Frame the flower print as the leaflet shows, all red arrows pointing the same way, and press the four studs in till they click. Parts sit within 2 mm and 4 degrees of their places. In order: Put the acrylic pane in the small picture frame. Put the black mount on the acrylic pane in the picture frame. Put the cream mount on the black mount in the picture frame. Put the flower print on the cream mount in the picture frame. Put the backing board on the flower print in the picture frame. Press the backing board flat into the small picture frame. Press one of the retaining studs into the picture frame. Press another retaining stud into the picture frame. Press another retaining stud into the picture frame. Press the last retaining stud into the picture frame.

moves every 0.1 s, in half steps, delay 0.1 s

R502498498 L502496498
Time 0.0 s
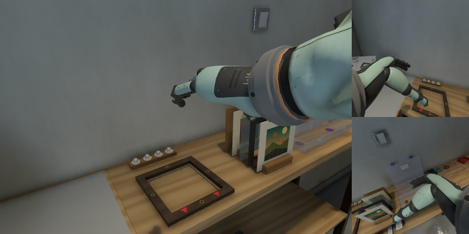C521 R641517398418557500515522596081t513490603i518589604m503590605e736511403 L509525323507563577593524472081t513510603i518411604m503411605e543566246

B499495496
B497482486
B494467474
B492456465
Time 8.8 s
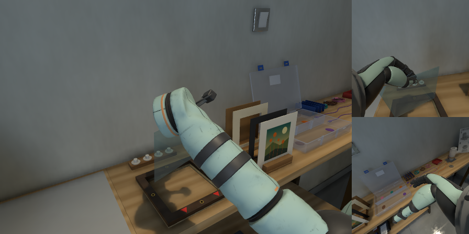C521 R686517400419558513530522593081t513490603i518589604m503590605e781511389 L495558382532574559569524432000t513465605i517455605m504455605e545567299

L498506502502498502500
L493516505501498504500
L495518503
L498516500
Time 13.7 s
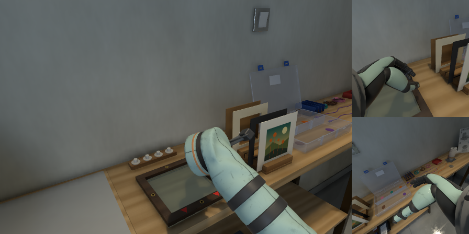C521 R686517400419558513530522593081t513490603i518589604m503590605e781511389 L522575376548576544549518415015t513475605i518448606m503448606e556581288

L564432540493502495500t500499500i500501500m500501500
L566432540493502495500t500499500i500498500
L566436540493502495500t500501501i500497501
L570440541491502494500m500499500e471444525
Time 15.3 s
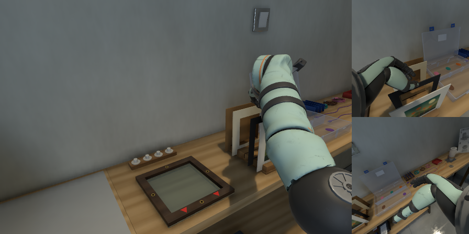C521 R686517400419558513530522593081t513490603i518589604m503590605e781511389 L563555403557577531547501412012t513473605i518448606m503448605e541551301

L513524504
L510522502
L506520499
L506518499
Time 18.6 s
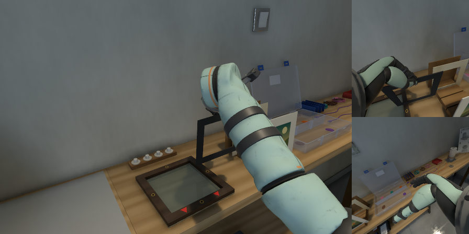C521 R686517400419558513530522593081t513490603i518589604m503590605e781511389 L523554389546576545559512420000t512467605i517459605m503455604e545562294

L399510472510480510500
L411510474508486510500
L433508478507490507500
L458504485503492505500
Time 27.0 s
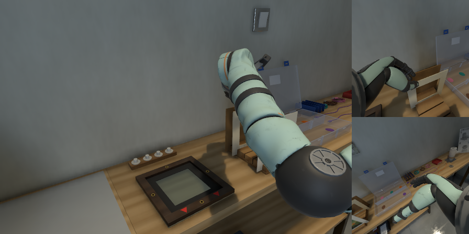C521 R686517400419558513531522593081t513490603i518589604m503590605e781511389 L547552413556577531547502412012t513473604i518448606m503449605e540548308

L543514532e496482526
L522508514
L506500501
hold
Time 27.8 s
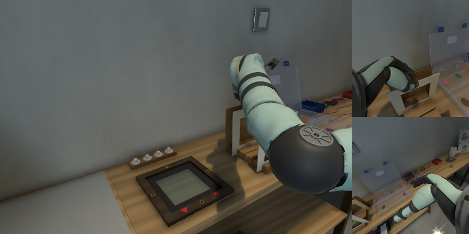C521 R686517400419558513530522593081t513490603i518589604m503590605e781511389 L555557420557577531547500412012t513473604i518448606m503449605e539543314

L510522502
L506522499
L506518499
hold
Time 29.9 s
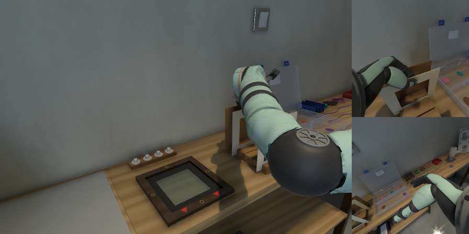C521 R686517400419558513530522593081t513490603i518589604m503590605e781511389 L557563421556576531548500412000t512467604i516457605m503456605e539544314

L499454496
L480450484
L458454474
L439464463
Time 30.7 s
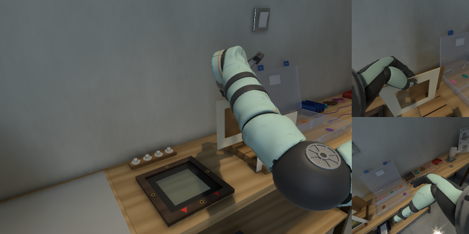C521 R686517400419557513530522593081t513490603i518589604m503590605e781511389 L539551411556576533549502413000t512467604i516457605m503457605e540548309

L433504431508484510500
L433508429510484510500
L431510431510482510500
L428512437510482510500
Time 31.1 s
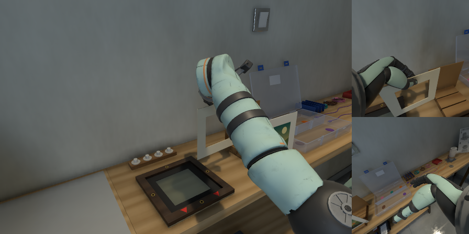C521 R686517400419557513530522593081t513490603i518589604m503590605e781511389 L523552397547576544558511419000t512467604i516457605m503457605e543558300

L425512442511484508500
L421514454509486508500
L421518464507488507500
L435516476505490505500
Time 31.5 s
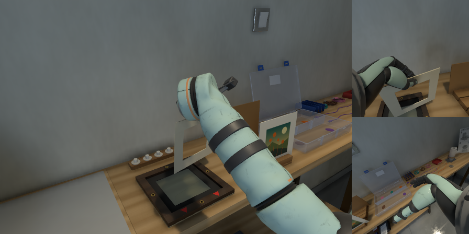C521 R686517400419557513530522593081t513490603i518589604m503590605e781511389 L506555385537575555566520428000t512467604i516457605m503457605e546566296

L456508486503494505500
L479502494502496502500
L494498497
hold
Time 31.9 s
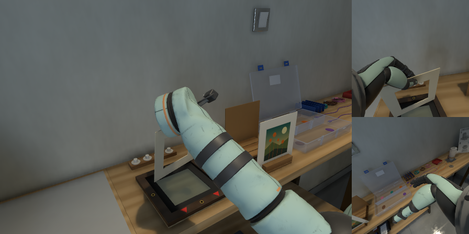C521 R686517400419558513530522593081t513490603i518589604m503590605e781511389 L495558382532574559569524432000t512467604i516457605m503457605e545567298

hold
L497508504500496502500
L490520508501494504500
L493522507
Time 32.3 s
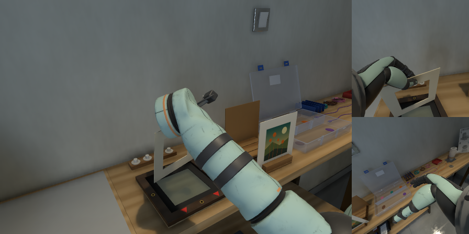C521 R686517400419558513530522593081t513490603i518589604m503590605e781511389 L495559382531574559570524433000t512467604i516457605m503457605e546568298

L498518502502500500500
L495508505502514500500
L490502508502528502500
L488498508507534505500
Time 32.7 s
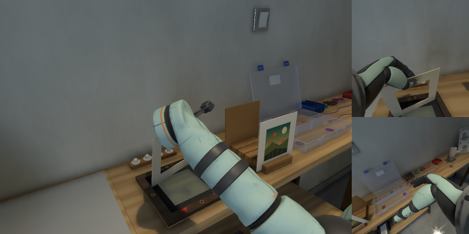C521 R686517400419558513530522593081t513490603i518589604m503590605e781511389 L493564384532574559568526431000t512467604i516457605m503457605e546570301

L489500502511532508500t500491497i500506498m500503499
L502504490514518511500t500497499i500502499m500501499
L514506478516506511500t500501500i500499500m500499500
L517508471513502508500t500501500
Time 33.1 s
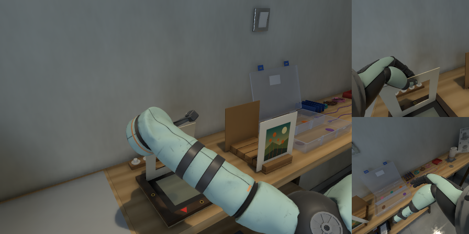C521 R686517400419558513530522593081t513490603i518589604m503590605e781511389 L491565384540572557550535421000t512467604i516456605m503457605e544569309

L515508472507500505500
L517512473504500503500m500499500
L520518469504502503500t500502500i500498500m500498500
L522524467506504503500t500509500i500490500m500490500
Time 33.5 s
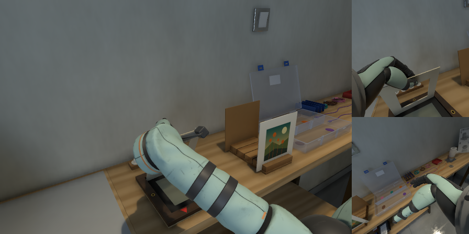C521 R686517400419558513530522593081t513490603i518589604m503590605e781511389 L494567379537570562548542423001t513468604i516455605m503455605e548576303

L524530468506504503500t500504500i500496500m500496500
L522532469504502503500t500507500i501493500m500493500
L519536473504502503500t500503500i501497500m500497500
L516540476t500508500i501492500m500492500
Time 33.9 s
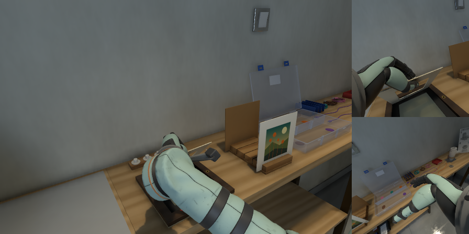C521 R686517400419558513530522593081t513490603i518589604m503590605e781511389 L499574372536568563546546424013t512474604i517449605m503449605e553583298

L514540480t500503500i501497500m500497500e520528499
L509540485t500507500i500493500m500493500
L508538489t500511500i500490500m500490500
L508536491i500490500m500490500
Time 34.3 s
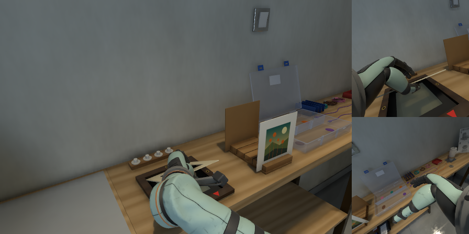C521 R686517400419558513530522593081t513490603i518589604m503590605e781511389 L501584368536568564545548424025t512480604i518442605m503442605e558590297

L506532491i500493500
L503524492
L505518495498500498500
L505510495489500494500
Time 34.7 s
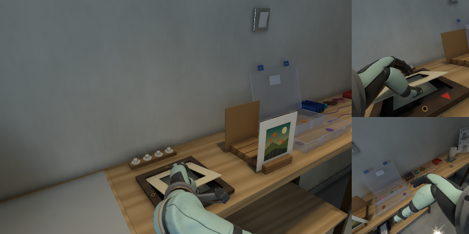C521 R686517400419558513530522593081t513490603i518589604m503590605e781511389 L502592366536568564545548424045t512490604i518432605m503432605e561593297

L505504493481500491500
L505500493478500488500
L506500491478500486500
L506498489483500491500
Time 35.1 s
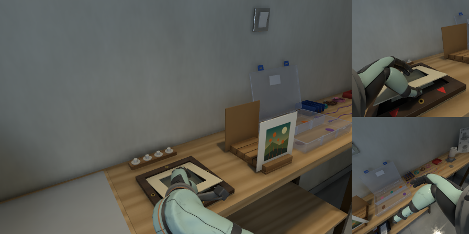C521 R686517400419558513530522593081t513490603i518589604m503590605e781511389 L503594365541572556548535419046t512490604i518432605m503432605e559590294

L508496489492500497500
L511496486
L511496482498500500500
Lt500499500
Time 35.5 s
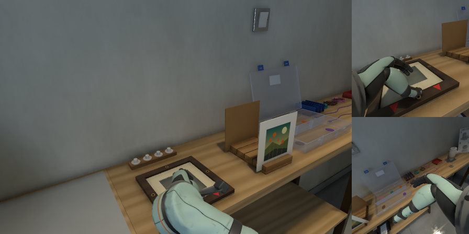C521 R686517400419558513530522593081t513490603i518589604m503590605e781511389 L505595363544574550549527417046t512490604i518432605m503432605e559587291

hold
hold
L517480509t500496500i500503500m500503500
L531460520498500498500t500491500i500508500m500508500
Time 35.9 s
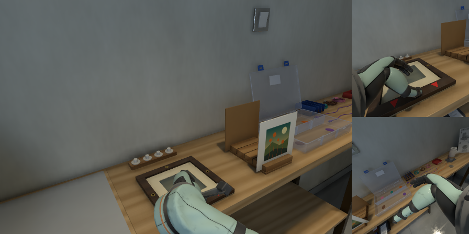C521 R686517400419558513530522593081t513490603i518589604m503590605e781511389 L505594361545575550549526417045t512490604i518432605m503432605e559587290

L546444528496500497500t500488500i500512500m500512500e495490491
L557434536495502495500t500489500i500512500m500512500e493484491
L560432539495502495500t500491500i500506500m500505500
L563434537495502495500t500498500i500505500m500505500
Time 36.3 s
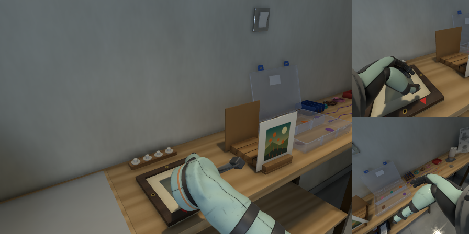C521 R686517400419558513530522593081t513490603i518589604m503590605e781511389 L514584368546575547550522416023t512479604i518443606m503443605e559584287

L567436536493502495500t500498500i500503500
L569436536493502495500t500501500i500502500m500501500
L569436534493502495500t501495499i500504499m500502499
L571438535493502495500t500499500i500501500m500501500e477460506
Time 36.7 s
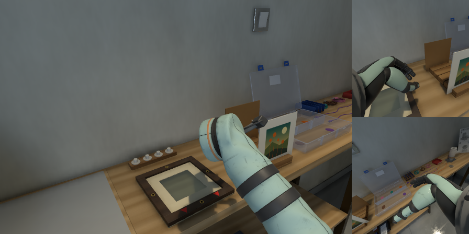C521 R686517400419558513530522593081t513490603i518589604m503590605e781511389 L527572375549576543549516415015t512475604i518448606m503448605e555576285

L573440533493502495500t501496499i500504499m500502500
L573442533493502493500t500500501i500499500m500500501
L577452536493502493500
L581462536493502495500m500499500
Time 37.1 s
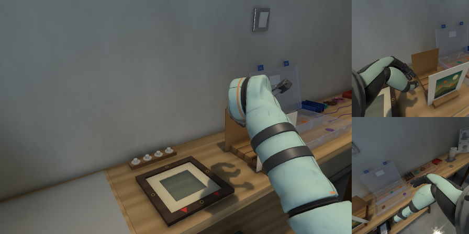C521 R686517400419558513530522593081t513490603i518589604m503590605e781511389 L542559383552577537549509413010t513473604i518451605m503449605e549565286

L583478539495502495500
L579494538497502495500
L562504531496502497500
L543508520
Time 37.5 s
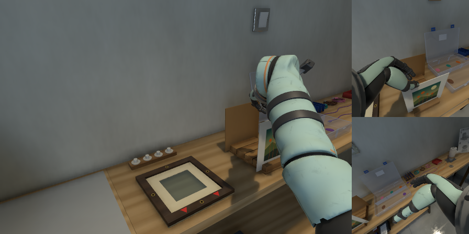C521 R686517400419558513530522593081t513490603i518589604m503590605e781511389 L562554393556576532548502412012t513473605i518449605m503448605e545555292

L523504508
hold
hold
hold
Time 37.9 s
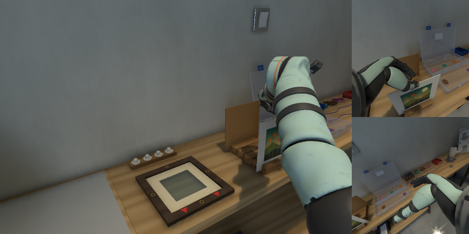C521 R686517400419558513530522593081t513490603i518589604m503590605e781511389 L567555396556577531548501412012t513473605i518449605m503448605e544553294

L506508503
L511520506500502500500
L511524504
L508522501e502514502
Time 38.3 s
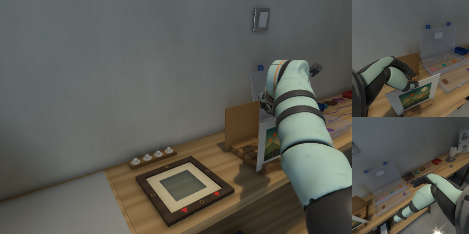C521 R686517400419558513530522593081t513490603i518589604m503590605e781511389 L568558396557576531547500412012t513473605i518449605m503448605e544553294

L506520501e501514504
L506516499e501508504
L504510499e501506504
hold
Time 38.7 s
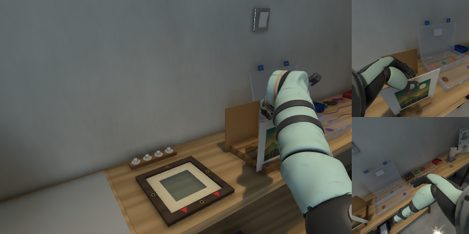C521 R686517400419558513530522593081t513490603i518589604m503590605e781511389 L570563397557576531547501412012t513473605i518449605m503448605e544556294

hold
Lt500496500i500502500m500503500
Lt500493500i500504500m500505500
Li500504500m500505500
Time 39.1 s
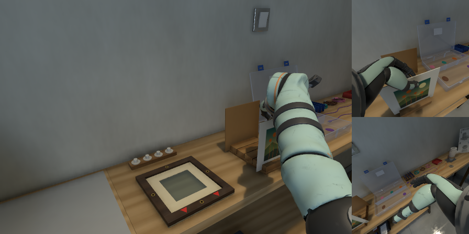C521 R686517400419557513530522593081t513490603i518589604m503590605e781511389 L570564397557576530547500412011t513473605i518449605m503449605e544557294

Lt500494500i500505500m500505500
Lt500495500i500505500m500505500
Li500505500m500505500
Lt500495498i500502499m500501499
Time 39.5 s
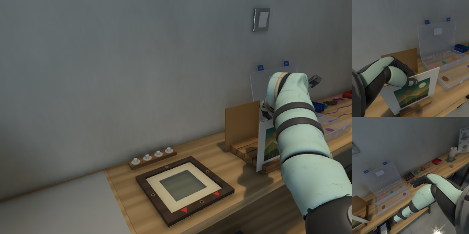C521 R686517400419558513530522593081t513490603i518589604m503590605e781511389 L570564397557576531547500412000t513466605i518454606m503454606e544557294

Lt501489496i500504498m501502498
Lt501484493i499507496m501504497
Li499508496
hold
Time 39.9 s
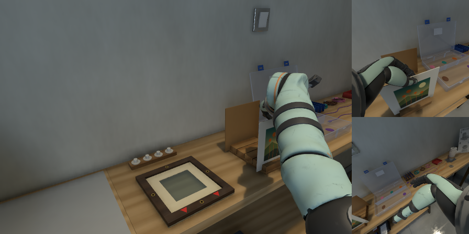C521 R686517400419558513530522593081t513490603i518589604m503590605e781511389 L570564397557576530547500412000t513464605i518454605m504454606e544557294

hold
L500474498m500505497
L497454495
L478456486
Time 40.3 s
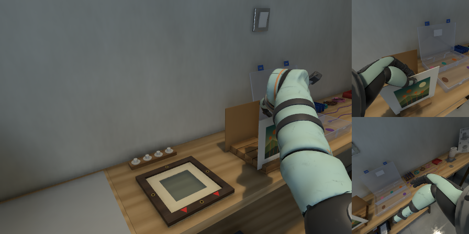C521 R686517400419558513530522593081t513490603i518589604m503590605e781511389 L569560397557576531547501412000t513464604i517455605m503455605e544556294

L456466474
L433478464
L417488461502496502500
L408496468505492505500
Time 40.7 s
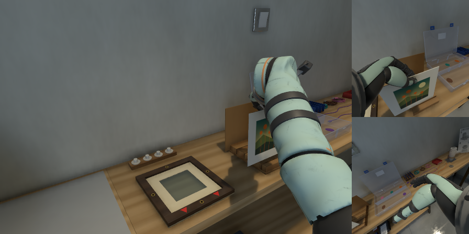C521 R686517400419557513530522593081t513490603i518589604m503590605e781511389 L558554391557576531547501412000t513464604i517454605m503455605e545555292

L407502476507486505500
L408504482511482508500
L407506484512482510500e508534503
L405506485510482510500e505532509
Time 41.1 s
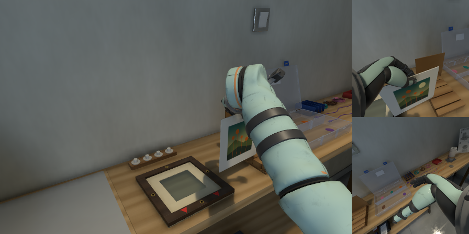C521 R686517400419557513530522593081t513490603i518589604m503590605e781511389 L537555387549576542556509418000t513464604i517454605m503455605e547561288

L405506487510482510500e502524513
L405504487510482510500e499518518
L405502485509484508500e496514524
L407502486507486507500
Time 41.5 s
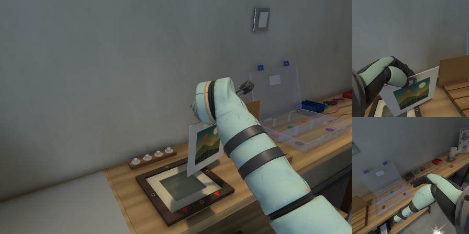C521 R686517400419558513530522593081t513490603i518589604m503590605e781511389 L515557384539575553565518426000t513464604i517454605m503455605e548567291

L411500488507488507500
L428498492505490505500
L450498493
L474496496502496502500
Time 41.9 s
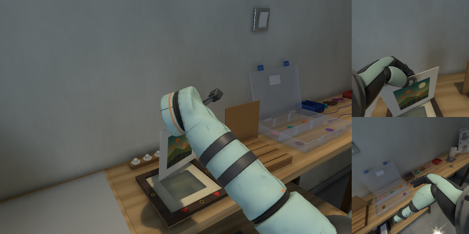C521 R686517400419558513530522593081t513490603i518589604m503590605e781511389 L497558382533574558569523431000t513464604i517454605m503455605e546567296

hold
hold
hold
L498510502500500502500
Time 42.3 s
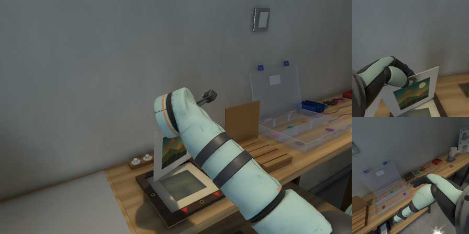C521 R686517400419558513530522593081t513490603i518589604m503590605e781511389 L495558382532574559570524432000t513464604i517454605m503455605e545566298

L495522505500502502500
L497522504
L498516502500504502500
L493508505502514502500
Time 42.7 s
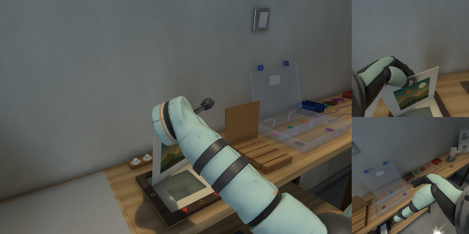C521 R686517400419558513530522593081t513490603i518589604m503590605e781511389 L494563383532574559569524431000t513464604i517454605m503455605e546568299

L488502508504526503500
L488498508507534505500
L491500503511532508500t501490497i500507498m500504499
L502502490514520511500t500497499i500502499m500501499
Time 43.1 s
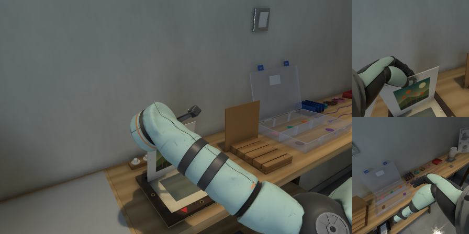C521 R686517400419558513530522593081t513490603i518589604m503590605e781511389 L491564385541573554552529420000t513464604i517454605m503455605e543566307

L512506478516506511500t500501500i500499500m500499500
L515508474513500508500t500501500m500498500
L515508474508500503500t500499500i500501500m500501500
L517510473506500503500t500500499i500500499m500499500
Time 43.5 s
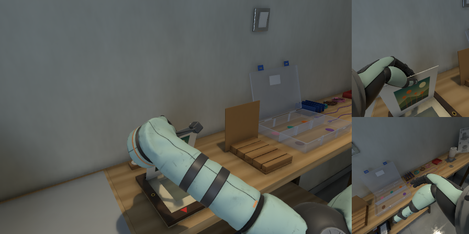C521 R686517400419557513530522593081t513490603i518589604m503590605e781511389 L493566381540570559546541421001t513466605i518453605m503453605e545571307

L522516469504498503500t499501500i500498500m500498500
L524524466506498503500t499510499i500491500m500491500
L524530466506500503500t499506500i500496501m500497500
L522534469506500503500t500508500i500493500m500494500
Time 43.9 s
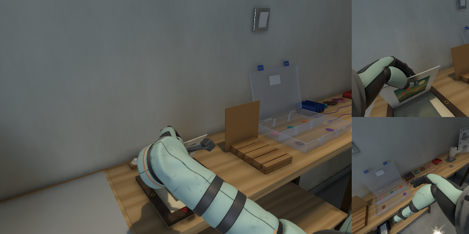C521 R686517400419558513530522593081t513490603i518589604m503590605e781511389 L497571374537569562546545423010t513471604i518448605m503449605e550579301

L519536473t500503500i500497500m500498500
L514538476t500507500i500492500m500492500
L512540480t500502500i500498500m500497500
L511542484t500507500i500494500m500493500
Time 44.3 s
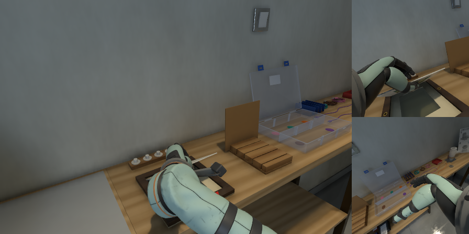C521 R686517400419558513530522593081t513490603i518589604m503590605e781511389 L501580369536568564545547424022t512477604i518442605m503443605e556586296

L508540487t500511500i500490500m500490500e517524507
L506536491t500511500
L505530493i500495500
L505526493
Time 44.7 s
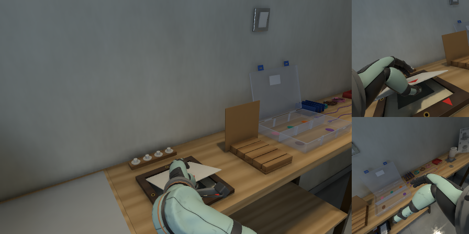C521 R686517400419558513530522593081t513490603i518589604m503590605e781511389 L502589367536568564545547424042t512487605i518432606m503433605e560591297

L505520495
L505510495491500494500
L505502495482500489500
L505500493478500488500
